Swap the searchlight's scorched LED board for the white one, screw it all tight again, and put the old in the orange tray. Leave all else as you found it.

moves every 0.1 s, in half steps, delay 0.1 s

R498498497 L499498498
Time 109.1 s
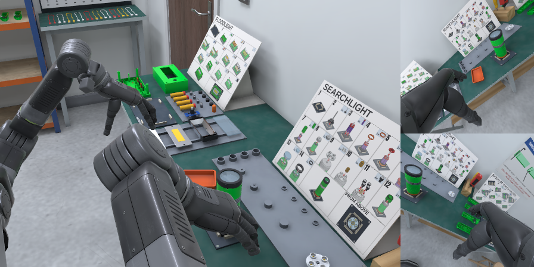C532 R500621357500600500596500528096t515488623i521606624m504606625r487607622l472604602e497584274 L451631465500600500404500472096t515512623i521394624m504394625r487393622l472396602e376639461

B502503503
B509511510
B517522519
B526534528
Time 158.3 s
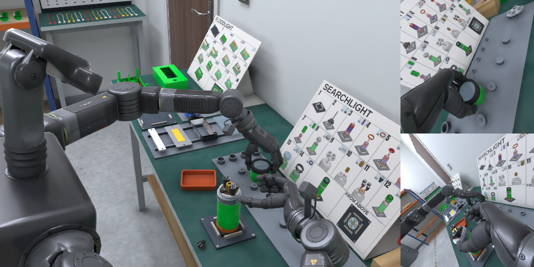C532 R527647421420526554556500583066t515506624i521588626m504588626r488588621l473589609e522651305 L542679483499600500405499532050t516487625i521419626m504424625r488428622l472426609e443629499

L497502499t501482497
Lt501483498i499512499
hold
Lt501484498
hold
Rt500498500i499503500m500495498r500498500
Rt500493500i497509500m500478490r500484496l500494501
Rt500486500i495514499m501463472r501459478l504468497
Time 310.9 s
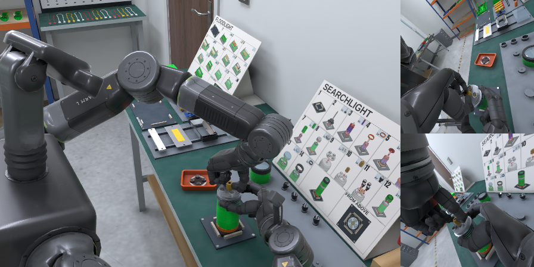C532 R515659430419525554555500583050t516515624i525582625m507580625r490543556l478541551e522654308 L513653431500600500572500431004t518468606i518441606m506457568r490460561l479460555e466589449

L494500506500620500500m500500497l500499498e493534584
L497500507499630498500m500500497r500499497l500499498e482522586
L499500505499628498500e466490575
L499498503500628500500
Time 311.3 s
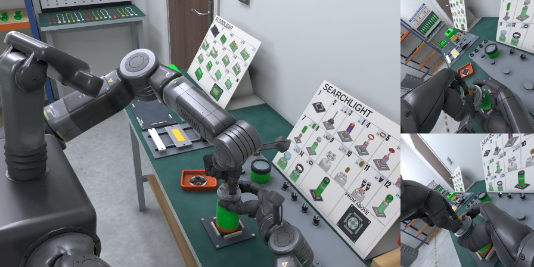C532 R515659430419525554555500583050t516515624i525582625m507580625r490543556l478541551e522654308 L513653431499600500497500400004t519468607i518442607m506457564r490459557l478459552e462592464

L499500503500630500500m500499499r500499499l500499498
L499500503500630500500
L498500501499630498500
L497500499499628498500t498493496m500499499r499499499e432534600
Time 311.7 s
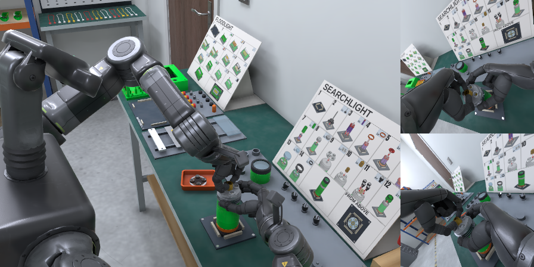C532 R515659430419525554555500583050t516515624i525582625m507580625r490543556l478541551e522654308 L514653432499600500421499438004t519467606i518441607m506456563r490458556l478458551e451592482

L497500499499624498500
L496500498500618500500
L496500498499610498500
L496500498499602498500e468550543
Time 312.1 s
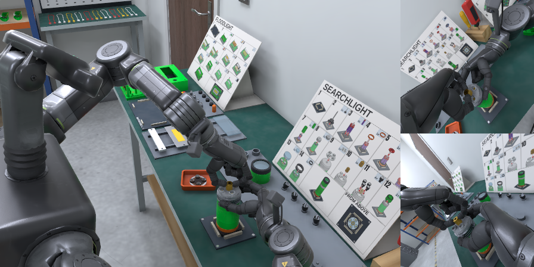C532 R515659430419525554555500583050t516515624i525581625m507580625r490543556l478541551e522654308 L514653432499600501401499514004t517466606i518440607m506455563r490458556l478458550e441601497

L496500498499598498500
L496500498501598497500t500495498r500499500e504564514
L496500498499596498500e522600505
L496500498499598498500e538604486
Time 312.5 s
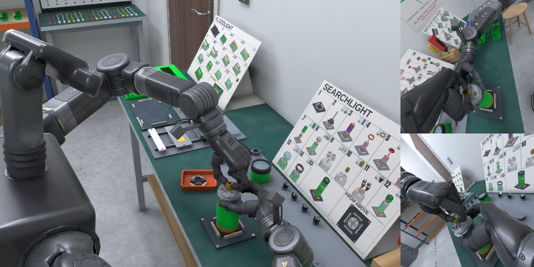C532 R515659430419525554555500583050t516515624i525582625m507580625r490543556l478541551e522654308 L514653431499600501430499572004t517466606i518440608m506455563r490457556l478458550e441614500

L496500500499608498500i502509496
L495500499501614497500
L495500499500600500500
L495500499500578500500t501496498i501507496
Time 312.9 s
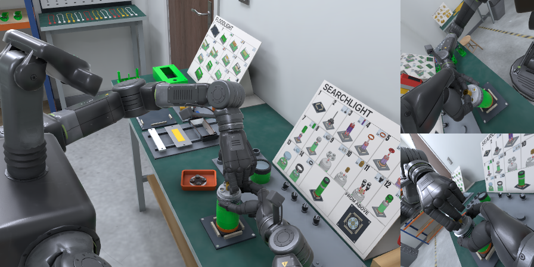C532 R515659430419525554555500583050t516515624i525582625m507580625r490543556l478541551e522654308 L514653431500600500495500600004t516467606i519440608m506455563r490457556l478458550e452625491

L494498501500548500500t500498499i500502499
Lt500500499i500499500
L497496502t500501500i500498500
L498496501501496497500t501502500i500497500
